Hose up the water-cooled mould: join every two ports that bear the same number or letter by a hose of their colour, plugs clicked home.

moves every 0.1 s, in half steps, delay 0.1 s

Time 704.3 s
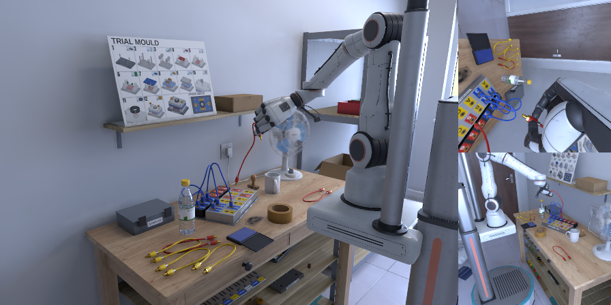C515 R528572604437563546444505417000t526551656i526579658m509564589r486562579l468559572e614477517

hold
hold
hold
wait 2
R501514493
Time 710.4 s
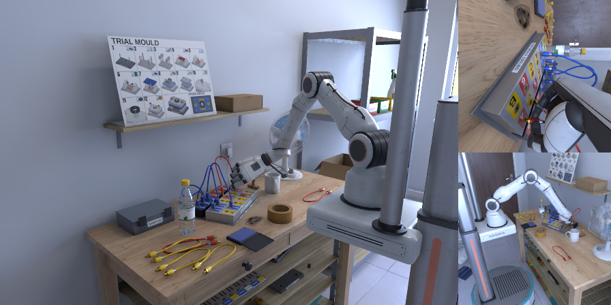C515 R503646646437563546443503418000t520554654i526581661m509564589r486562579l468559572e585520587

hold
hold
hold
hold
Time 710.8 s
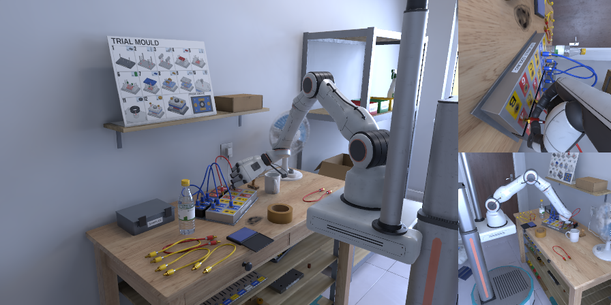C515 R503646646437563546443503418000t521553654i526581660m509564589r486562579l468559572e585520587

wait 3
R504504500t510531480
R504506500
R504508500
R504510500
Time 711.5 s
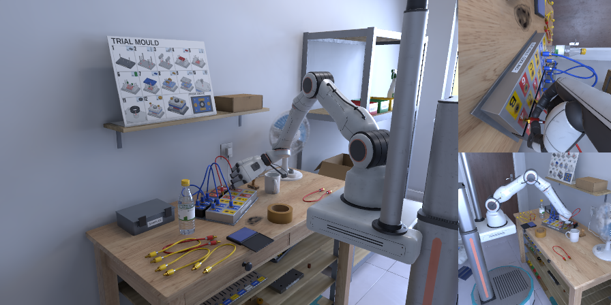C515 R503646647437563546443503418000t521553654i526581660m509564589r486562579l468559572e585520587

hold
hold
hold
hold
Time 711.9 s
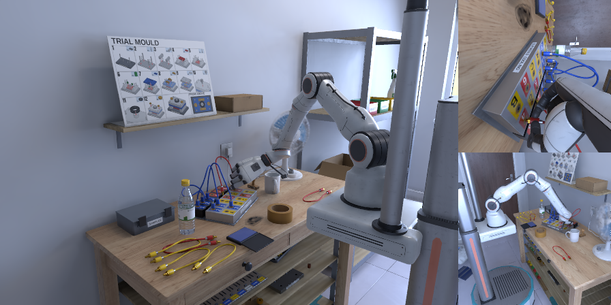C515 R503647647437563546443503418000t521553654i526581660m509564589r486562579l468559572e585521587

R504502498t507521488i505477485
R502500499t501505497i501494497
R502498499t499500499i500501500
Rt499499499i500502500
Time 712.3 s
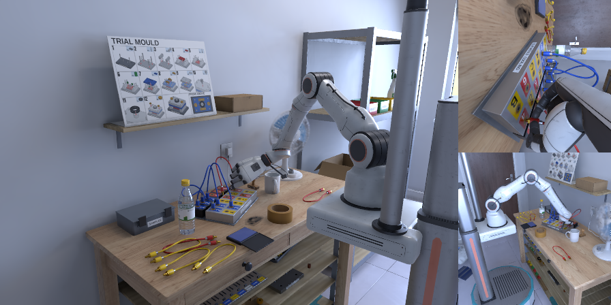C515 R503647647437563546443503418000t522552655i525580660m509564589r486562579l468559572e585521587

Rt499498499i500503500
R499498498t500497500i500503500
R496490502498500501500t501494500i500507499m500499504r500499502l500499502
R493484508496500502500t502493501i499507498m500499508r500495505l501497507
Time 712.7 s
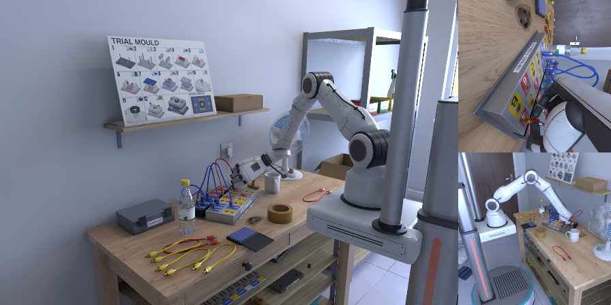C515 R504647647437563546443504418003t521550654i525584660m509564589r486562579l468559572e585520587

R492482511496500502500t502496500i499504497m499500510r500499507l501498505
R494484510496500502500m499500509r500499505l501498508
Rt501501500i500499499m500499508r500502506
R500496500l501499506
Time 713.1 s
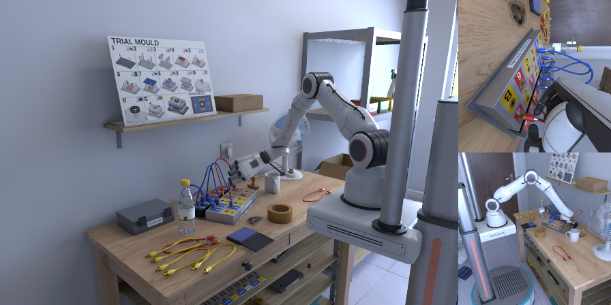C515 R502644649437563544443501418011t523544654i525590657m509563599r486559586l469556579e585521587

Rm500500503r500500503l501500503
Rm500500502r500499502
Rt500502500i500497500r500497503
R498496496t501504500i501495500r500498503
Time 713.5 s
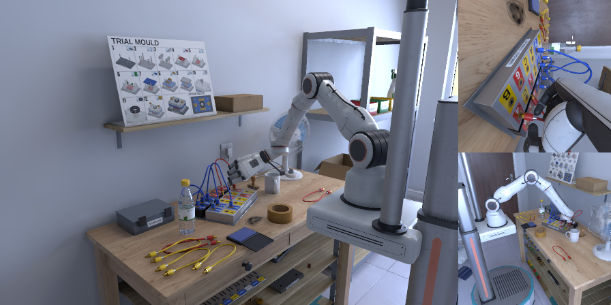C515 R502644649436563544443500418009t524545655i525589657m509562604r486559591l470556584e585521587

R494496497i501495500
Rt500503500i501494500
Rt500503500i501495500
Ri500495500
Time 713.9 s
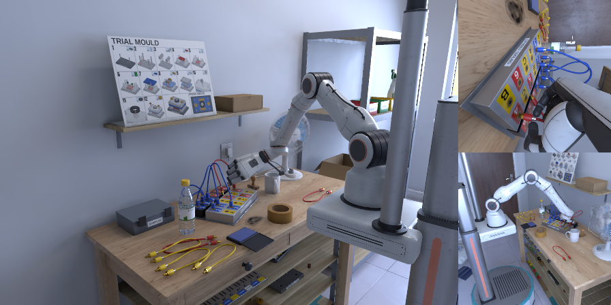C515 R501643649436563544443500418002t525549655i526584657m509561605r486557594l470556584e584521587

Rt500503500i500500499
Rt500499499i500499499
Rt501508496i502491495m500500498r500500498l500500498
Rt502514493i503485492m500499495r500500496l501500496
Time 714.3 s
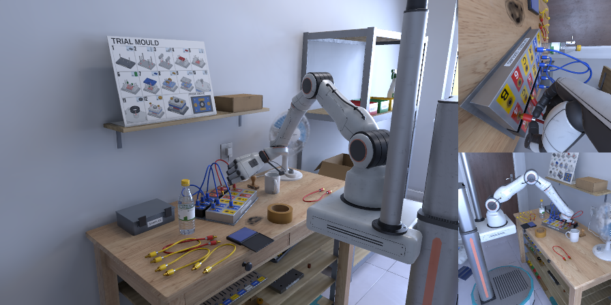C515 R501643649436563544443500418000t524551655i526581657m509562605r486557594l470556584e584521587

Rr500500496l501501496
R504502498t501514493i502486493m500500495r500500496l501501496
R506508499t502517491i503483490m500500495r500500496l501501497
R512514500t503520489i504480488m500500496r500501496l501501497
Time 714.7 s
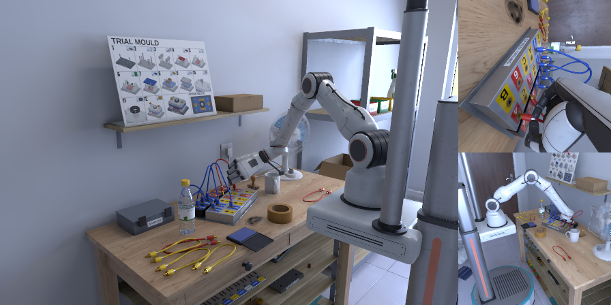C515 R501643649436563544443500418000t525553654i527578655m509561600r486557589l470557580e584521587

R514522501t504523487i505477486m500500496r500501496l500501497
R516530500500500500500t504525485i506475484m500500496r500501496l500501497
R515534499t504528484i506472482m500500496r499501496l500501497
R512528500t504528483m500501496r499501497l500501497
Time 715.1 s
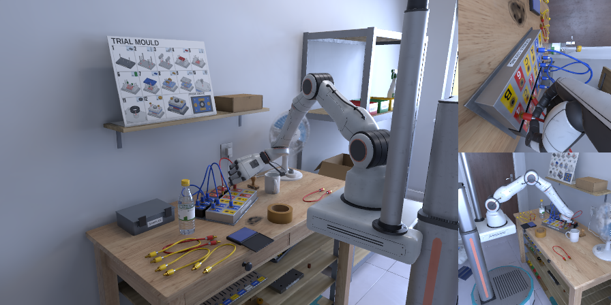C515 R502645649436563544443500418000t525554653i526579655m509561594r486558584l470558576e585522588

Rr499501497
R512528498t505527483i507470481m500502498r500502498
hold
hold
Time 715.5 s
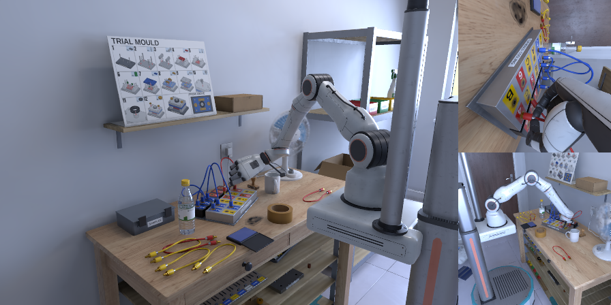C515 R502645649436563544443500418000t524555653i526579656m509563590r486560580l469559573e585522588

R511520499m500501499r499502499
R506512499
R504506500
R504498500
R504496500
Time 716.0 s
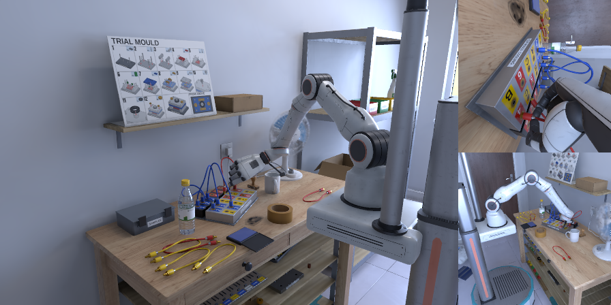C515 R502645649436563544443499418000t525555654i526579656m509564589r485561579l469559573e585522588

R504494500
R506494499
Rt505529482i507471480
hold
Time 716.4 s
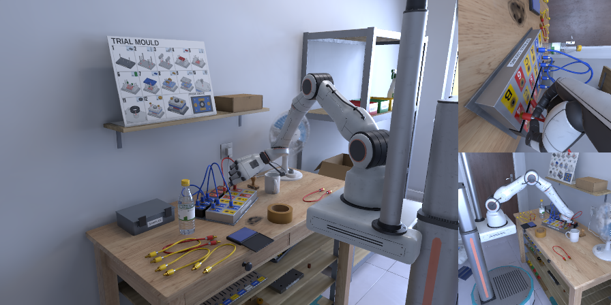C515 R502644649436563544443500418000t525555654i526578656m509564589r485561579l469559573e585521587

R504494500
Rt504528482
Rt503520488i505480487m500500503r500499502l501499502
Rt501502497i501498496m500497509r500498505l501497508
Rt500488502i499512500m500498511r501495510l501498506
Rt499486503i498514501r500498511l501498508
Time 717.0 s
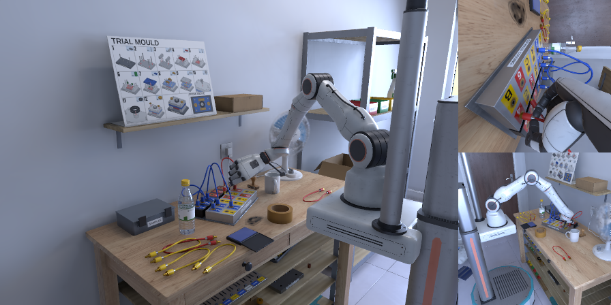C515 R502644649436563544443500418000t525554654i526579655m509562595r486559584l469557577e585521587

Rt499487501i498513501r500499507l501499506
Rt499496500i499504501m499500503r500500503l501499504
Rt500500499m499500505r500500502l500500502
Ri500498500m500500505
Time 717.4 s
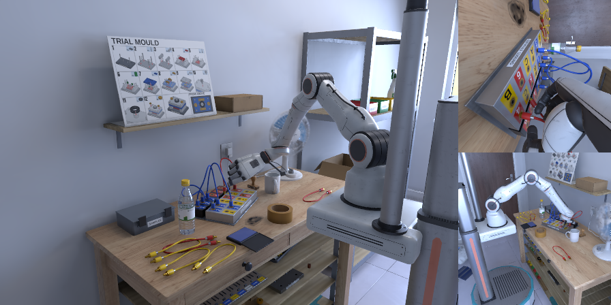C515 R502644649436563544443500418015t524541655i524593657m509562601r486557593l470555584e585521587

hold
Rm500501503
Rm500501503
R501500497
